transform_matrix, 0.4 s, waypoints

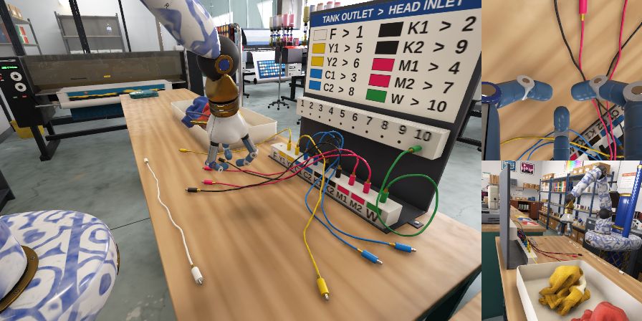R 505 131 931, 16 22 -96, 94 27 22, 24, tips 0 -20 133, 17 10 132, -17 10 133. Base. Camera 289 -339 1190, 41 80 -44, 88 -47 -3
matrix: -0.313 0.936 0.162 0.505 0.935 0.275 0.224 0.131 0.165 0.222 -0.961 0.931; gripper: 0.024; thumb: 0.000 -0.020 0.133; index: 0.017 0.010 0.132; middle: -0.017 0.010 0.133
base: 0.000 0.000 0.000

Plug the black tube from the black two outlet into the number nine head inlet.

matrix: -0.723 0.690 0.021 0.450 0.690 0.722 0.049 0.208 0.019 0.050 -0.999 0.890; index: 0.017 0.009 0.132
